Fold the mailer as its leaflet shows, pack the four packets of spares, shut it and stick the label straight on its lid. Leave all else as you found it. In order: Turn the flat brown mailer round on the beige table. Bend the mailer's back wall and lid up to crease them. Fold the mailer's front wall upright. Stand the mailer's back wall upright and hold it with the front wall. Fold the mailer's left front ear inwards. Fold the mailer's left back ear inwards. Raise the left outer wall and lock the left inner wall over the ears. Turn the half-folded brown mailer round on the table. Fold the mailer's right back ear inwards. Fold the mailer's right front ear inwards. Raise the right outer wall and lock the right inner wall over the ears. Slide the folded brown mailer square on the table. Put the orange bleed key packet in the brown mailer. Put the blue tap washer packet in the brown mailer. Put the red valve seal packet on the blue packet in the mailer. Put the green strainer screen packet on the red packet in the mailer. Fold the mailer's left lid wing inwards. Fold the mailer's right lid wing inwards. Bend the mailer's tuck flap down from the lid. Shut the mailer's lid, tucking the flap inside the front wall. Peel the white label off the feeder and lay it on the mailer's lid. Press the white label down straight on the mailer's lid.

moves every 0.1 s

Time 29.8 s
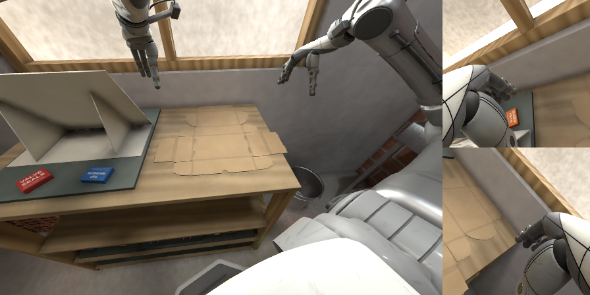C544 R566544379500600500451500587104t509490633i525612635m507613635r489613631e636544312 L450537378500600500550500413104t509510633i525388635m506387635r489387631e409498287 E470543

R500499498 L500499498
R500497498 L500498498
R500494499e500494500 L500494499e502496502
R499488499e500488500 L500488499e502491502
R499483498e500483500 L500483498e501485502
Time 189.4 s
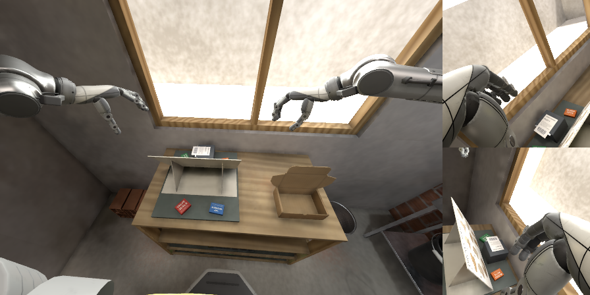C545 R559571360472596492433487573049t513518634i525584635m507584635r489585632e648521277 L429566357528595512451525417100t509507634i525391636m506391635r489390632e356515255 E503545

B513528497
B510520498
B507513499
hold
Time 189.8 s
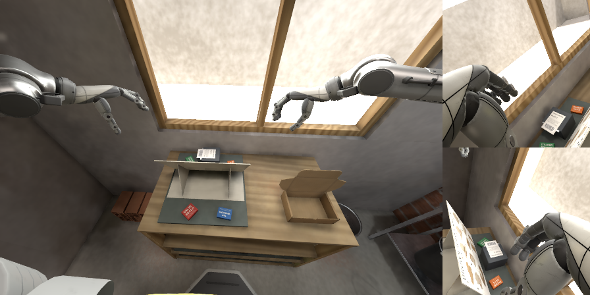C545 R559571359472596492433487573049t513518634i525584635m507584635r489585632e648521277 L429566357528595512451525417100t509507634i525391636m506391635r489390632e356515255 E503545

R502499498
hold
hold
hold
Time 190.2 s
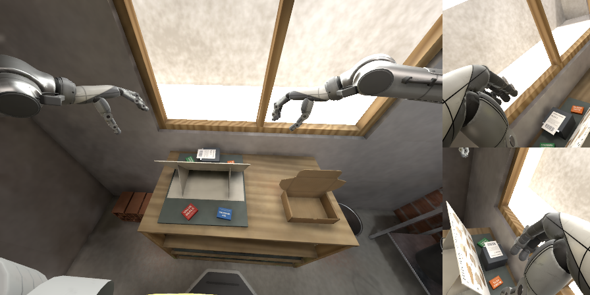C545 R559571360472596492433486573049t513518634i525584635m507584635r489585632e646521278 L429565357528595513450525417100t509507634i525391636m506391635r489390632e355515255 E503545

hold
hold
hold
hold
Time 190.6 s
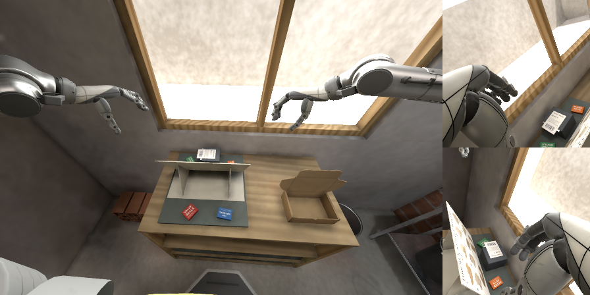C545 R559571360472596492433487573049t513518634i525584635m507584635r489585632e647521278 L429566357528595512451525417100t509507634i525391636m506391635r489390632e355515255 E503545

E498502
E483516
E461536
E443553
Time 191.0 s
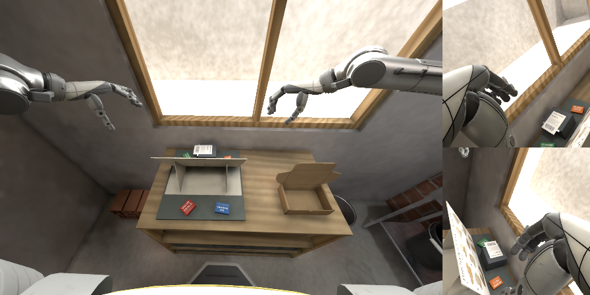C548 R552570363473596491429486569049t513518634i525584635m507584635r489585632e644520286 L422565354527595514455525414100t509507634i525391636m506391635r489390632e354514248 E500548

E444552
hold
hold
hold
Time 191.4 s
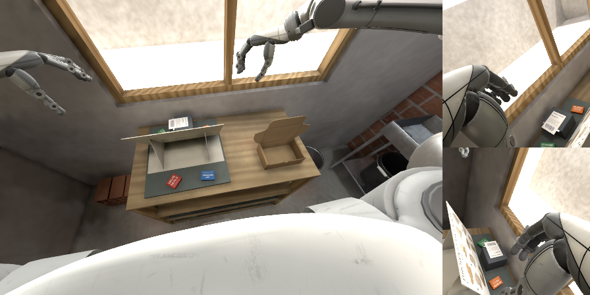C558 R527567373475596486417486555049t513518634i525584635m507584635r489585632e631518315 L401562339524595519472525407100t509507634i525391636m506391635r489390632e354511223 E489558

hold
hold
hold
hold
R492519505504494499500t500497500i500503500m500502500r500502500 L500522500
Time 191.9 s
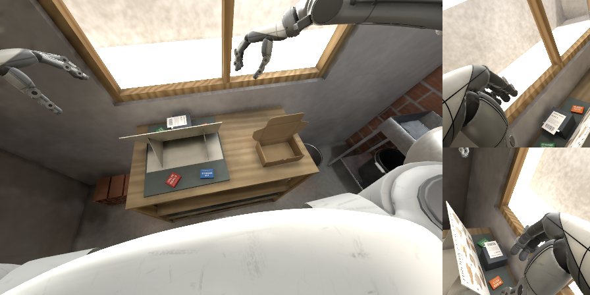C558 R526567374475596486417486554049t513518634i525584635m507584635r489585632e631517316 L400562339524595519472525407100t509507634i525391636m506391635r489390632e354511222 E489558

R484539512508489499500t499495500i500505500m500505500r500505500 L500544501
R479551516509486498500t499495500i500505500m500505500 L500557503
R479550517510486498500e479528527 L499557503
R480550515510485498500e477529526 L499557501
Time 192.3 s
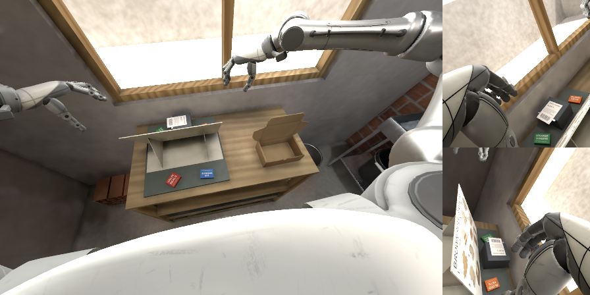C558 R517588381480598494407483534060t512513634i525589635m507589635r489589632e624528326 L400585340524595518472525407100t509507634i525391636m506391635r489390632e352516227 E489558

R481548513510486499500e478531523 L501553499
R482549513510486499500e476533522 L502542498
R482549514511486499500 L502529498
R481549514511486498500 L501514499
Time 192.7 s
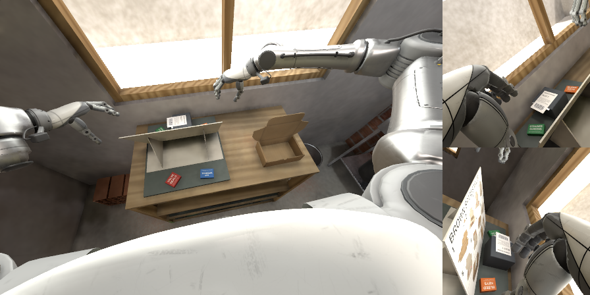C558 R511606387482598502403482514060t512513634i525589635m507589635r489589632e615540335 L400600340524595519472525407100t509507634i525391636m506391635r489390632e350525232 E489558

R481548515510486498500
R482548515510486498500 L501499499
R482549515510486499500e467537512
R482549514510486499500e465536510
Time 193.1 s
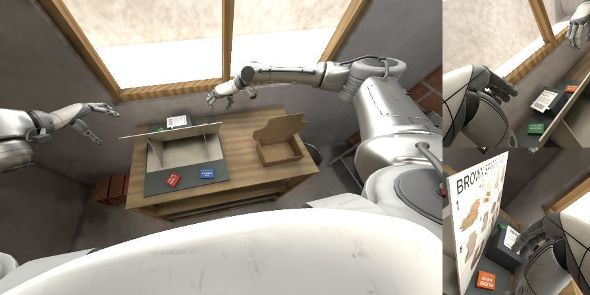C558 R501629395483598513402484489060t512513634i525589635m507589635r489589632e602556341 L400602340524595519472525407100t509507634i525391636m506391635r489390632e350526232 E489558

R481549514511486498500
R481549515511486498500
R481548516511486498500
R482549515511486498500
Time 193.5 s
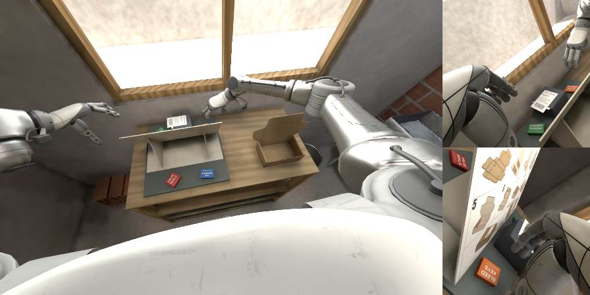C558 R493650402481595523406490467060t512513634i525589635m507589635r489589632e586572343 L400602340524595519472525407100t509507634i525391636m506391635r489390632e350526232 E489558

R483545514510487499500e450530499
R490528508506492499500
R497509503
hold
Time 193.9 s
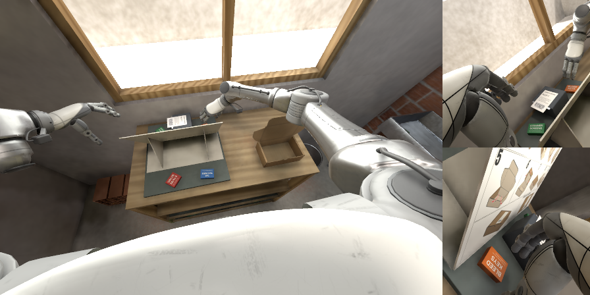C558 R490660405480594528410493457060t512513634i525589635m507589635r489589632e573580343 L400602340524595519472525407100t509507634i525391636m506391635r489390632e350526232 E489558

R503498498501500500500
R502498499
R500501499
R494513500
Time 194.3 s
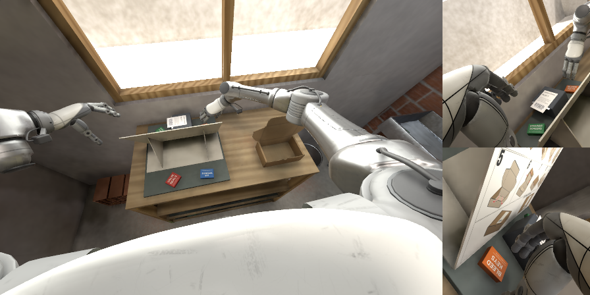C558 R489661405480594528410494457060t512513634i525589635m507589635r489589632e573580343 L400602340524595519472525407100t509507634i525391636m506391635r489390632e350526232 E489558

R489526499
R483531494
R482528491
R487523492
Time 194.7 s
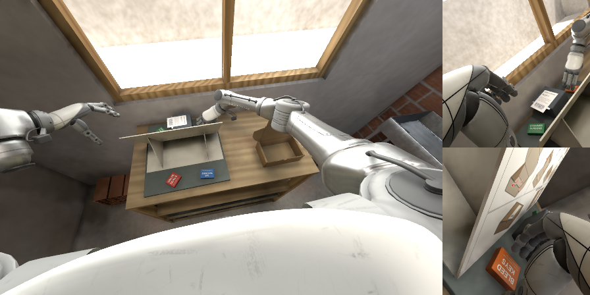C558 R482673403480594528410493457060t512513634i525589635m507589635r489589632e562587340 L400602340524595519472525407100t509507634i525391636m506391635r489390632e350526232 E489558

R495519496
R500511498
hold
hold
hold
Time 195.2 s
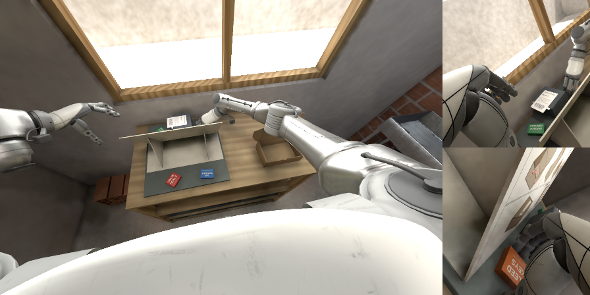C558 R481678403480594528410494457060t512513634i525589635m507589635r489589632e556591338 L400602340524595519472525407100t509507634i525391636m506391635r489390632e350526232 E489558

hold
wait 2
R501497498
hold
hold
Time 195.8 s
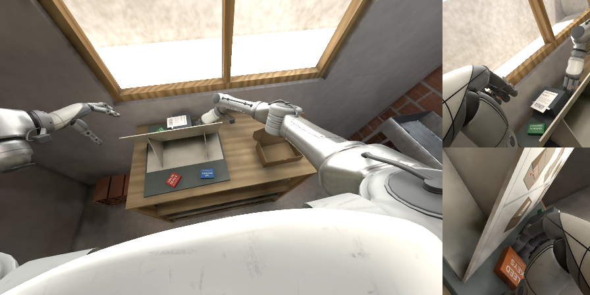C558 R481677403480594528410494457060t512513634i525589635m507589635r489589632e557590339 L400602340524595519472525407100t509507634i525391636m506391635r489390632e350526232 E489558

hold
Rt501505500i500496500m500496500r500497500
Rt501506500i500495500m500495500r500495500
Ri500495500m500495500r500495500
Rt501504500i500495500m500495500r500495500
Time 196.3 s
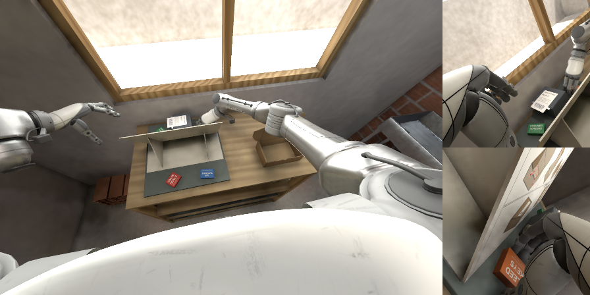C558 R481677403480594528410494457052t513517634i525585635m507585635r489586632e557590339 L400602340524595519472525407100t509507634i525391636m506391635r489390632e350526232 E489558

Rt501504500i500495500m500495500r500494500
Ri500495500m500495500r500494500
Rt501503500i500495500m500495500r500494500
Rt500499500i500495500m500499500r500494500
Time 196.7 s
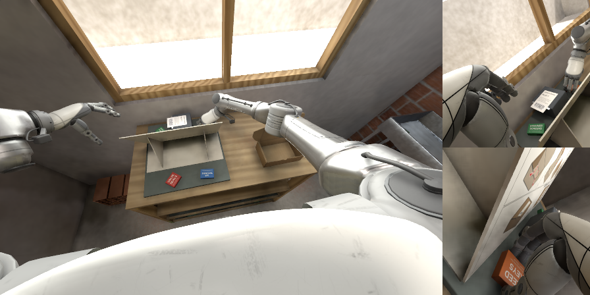C558 R481677403480594528410494457042t514520634i525579635m507579636r489578632e557590339 L400602340524595519472525407100t509507634i525391636m506391635r489390632e350526232 E489558

Rt500503500i500499500r499497500
Rt501509499i500498500m500498499
Rt501515498i499496499m500496499
R501499499t501513498i499495499
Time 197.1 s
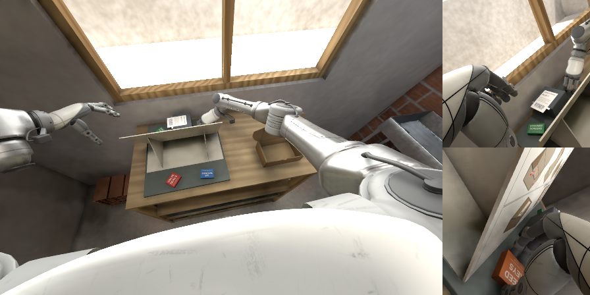C558 R481677403480594528410494457041t514522634i525579636m507579635r488575632e557590339 L400602340524595519472525407100t509507634i525391636m506391635r489390632e350526232 E489558

Rt501514498i499492499m500494499r500498500
Rt501513498
R501497498t501513498
R502495499t501513497i500492498
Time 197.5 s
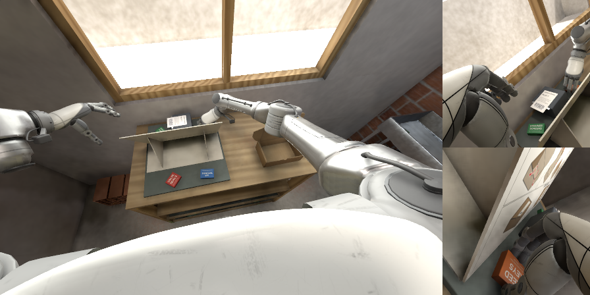C558 R481677403480594528410494457040t514522634i525578636m507578636r488573632e557590339 L400602340524595519472525407100t509507634i525391636m506391635r489390632e350526232 E489558

R505486501t501513497
R511474503t501513497e519485508
R519463504t500513498e530478511
R525458505t500512498m500497499e534476509
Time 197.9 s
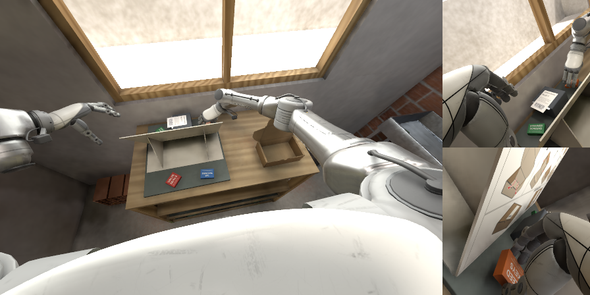C558 R485668404480594529410494457038t514523634i526579636m507576635r488573632e566585341 L400602340524595519472525407100t509507634i525391636m506391635r489390632e350526232 E489558

R529454503t500512498i498491498e538475507
R530453495500501500500t500512497e545473504
R530452488500502500500t500512497e549471500
R529452483t500512498e547470496
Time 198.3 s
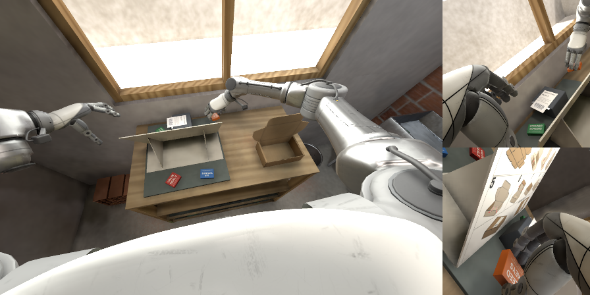C558 R495652404481594529409494458038t514523634i525579635m507576635r488573632e586573343 L400602340524595519472525407100t509507634i525391636m506391635r489390632e350526232 E489558

R530455479499502501500t500512498m500498500e545471493
R531462475499502501500t500512498e544473489
R532469471499502501500t500513498
R534476466500502500500t500512497
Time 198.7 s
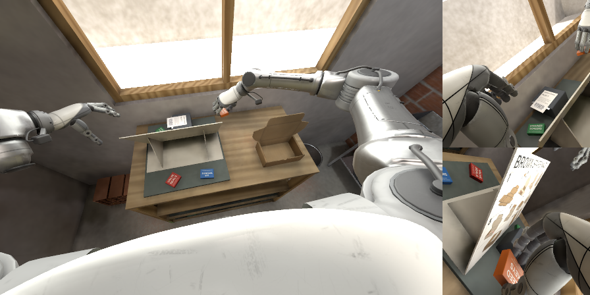C558 R509634394481594530408494461038t514523634i525579635m506576635r488573632e605561338 L400602340524595519472525407100t509507634i525391636m506391635r489390632e350526232 E489558

R535484461500503500500t500512497
R537490456499503500500t500512497m500498499
R537495453499503500500t500512498e540482471
R537497452499503500500t500512498
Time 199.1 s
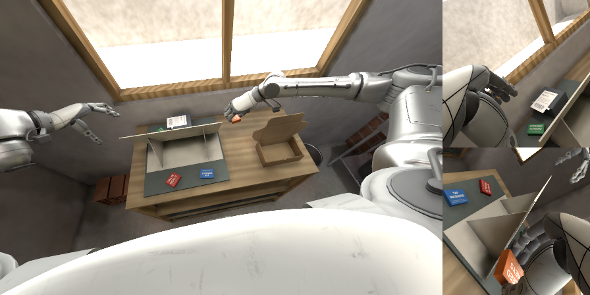C558 R523629377483594531406494466038t514523634i525579635m506576635r488573632e623553327 L400602340524595519472525407100t509507634i525391636m506391635r489390632e349526232 E489558

R537499452499503500500t500512498
R536500453499503500500t500512498
R537502456500503500500t500512498
R537505461500503500500t500512498
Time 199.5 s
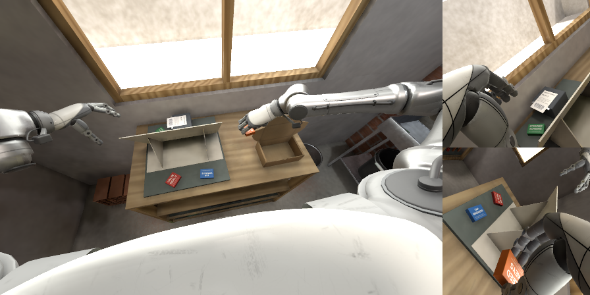C558 R536629360484594531405494470038t514523634i525579635m506576635r488573632e638546311 L400602340524595519472525407100t509507634i525391636m506391635r489390632e349526233 E489558

R537510469500503500500t500512498
R538516478499502500500t500512498
R539522487499502500500t500512498
R540527495499502500500t499512498
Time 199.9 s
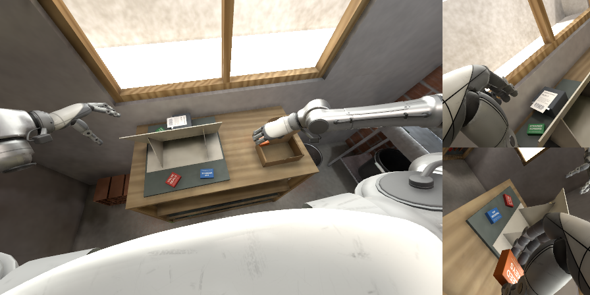C558 R554635348485594532404494474038t514523634i525579635m506576635r488573632e645541300 L400602341524595519472525407100t509507634i525391636m506391635r489390632e349526233 E489558

R540532503500502500500t499512498
R541535509500502500500t499512498
R541538513t499512498
R542539514500501499500t499512498
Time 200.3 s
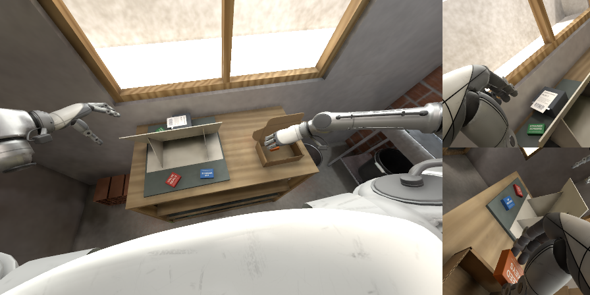C558 R571650352485594532403493476038t514523634i525579635m506576635r488573632e647546296 L400602341524595519472525407100t509507634i525391636m506391635r489390632e349526233 E489558

R533531510500501499500t499512498m500498500
R517515505t499512498
Rt499512498e498501504
R499498499t499512497
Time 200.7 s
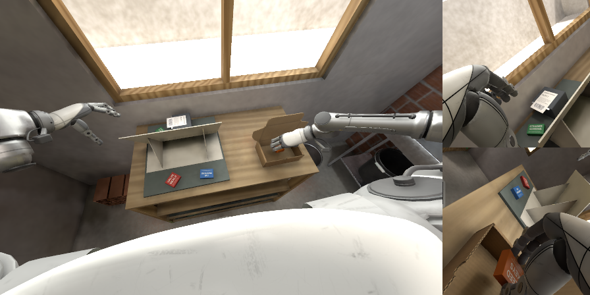C558 R579658354486594532403493477038t514523634i525579635m506576635r488573632e647552295 L400602341524595519472525407100t509507634i525391636m506391635r489390632e349526233 E489558

Rt499512497
Rt499512497
Rt499512498
Rt499512498
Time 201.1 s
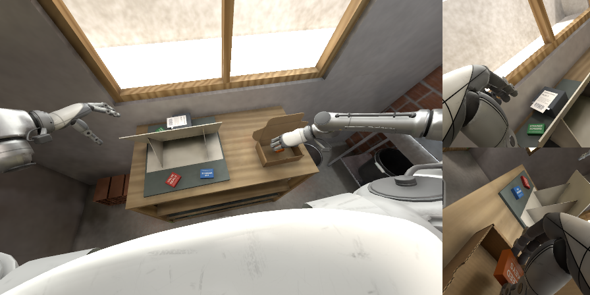C558 R579658354486594532403494477038t514523634i525579635m506576635r488573632e647551296 L400602341524595519472525407100t509507634i525391636m506391635r489390632e349526233 E489558

R500500500t499512498
Rt499512498
Rt499512498
Rt498512497
Rt498512497
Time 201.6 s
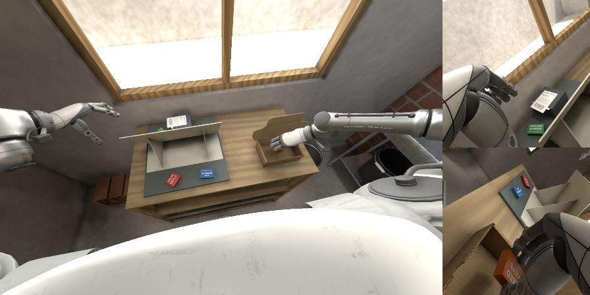C558 R579658355486594532403494477038t514523634i525579635m506576635r488573632e647552296 L400602341524595519472525407100t509507634i525391636m506391635r489390632e349526233 E489558

R500502500t498512497
R500517500t498512498
R500533501t498512498
R499542501t498512498
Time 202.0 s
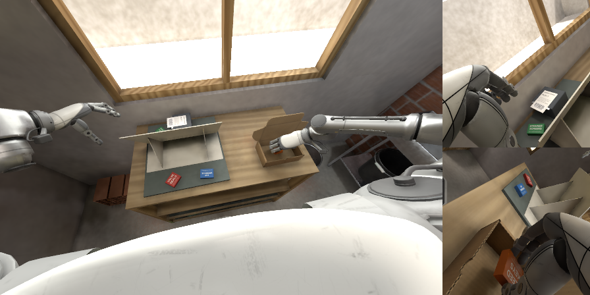C558 R579665355486594532403494477038t514523634i525579635m506576635r488573632e646558297 L400602341524595519472525407100t509507634i525391636m506391635r489390632e349526233 E489558

R500541501t498512498e489535507
R500533500t498512498e491527504
R500523500t498512498e493519503
R500512499t498512497e496510502
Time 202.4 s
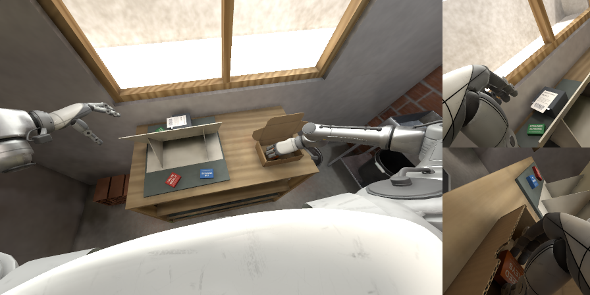C558 R578679356486594532403493477038t514523634i525578635m506576635r488573632e642569298 L400602341524595519472525407100t509507634i525391636m506391635r489390632e349526233 E489558

Rt498513497m501499500
R501504499t498514497i500492499m501500501
Rt498514498
Rt498510498i500494499
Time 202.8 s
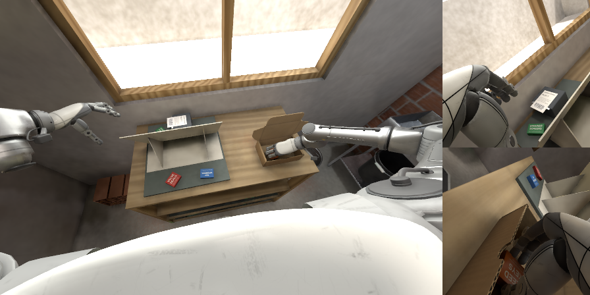C558 R579679356486593533403493477038t514522634i525578635m506576634r488573632e642570299 L400602341524595519472525407100t509507634i525391636m506391635r489390632e349526233 E489558

Rt499503499i499498499m500500501
Rt500499500i499500500m499500500
Ri500501500m500501500r500501500
Ri500501500r500502500
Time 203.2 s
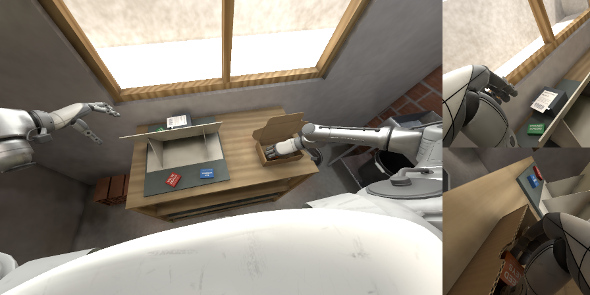C558 R579679356486594532403493477041t513520634i524579635m505575633r488573632e642570299 L400602341524595519472525407100t509507634i525391636m506391635r489390632e349526233 E489558

Rt500500499i500502500m501503501r500502500
Rt500498500i500503500m501505502r500504500
Rt499495500i500506500m501510503r500508500
Rm501510502r500510500
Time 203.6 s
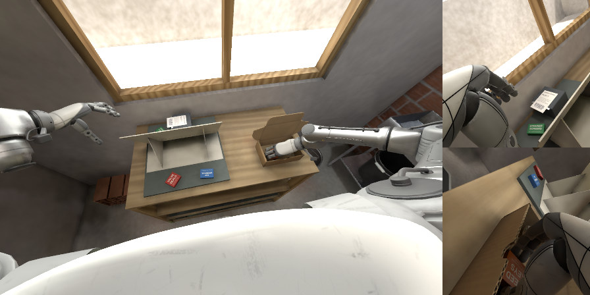C558 R579680356486594532403493477047t513518634i524583635m506581635r488578632e642570299 L400602341524595519472525407100t509507634i525391636m506391635r489390632e349526233 E489558

Rm500506501r500509500
Rt499497500m500501500
hold
hold
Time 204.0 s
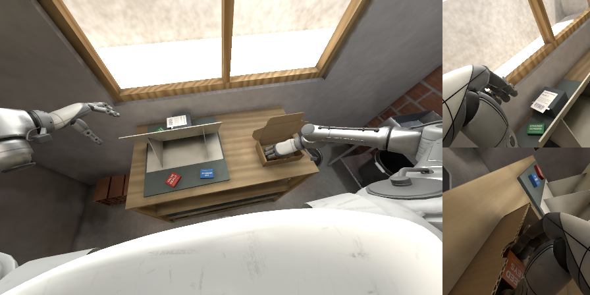C558 R579680356486594532403494477055t513515634i524585635m507586635r488587632e642570299 L400601341524595519472525407100t509507634i525391636m506391635r489390632e349526233 E489558

R501499499497500501500
R501498499492500502500
R500497499487499503500
R500496500483499504500
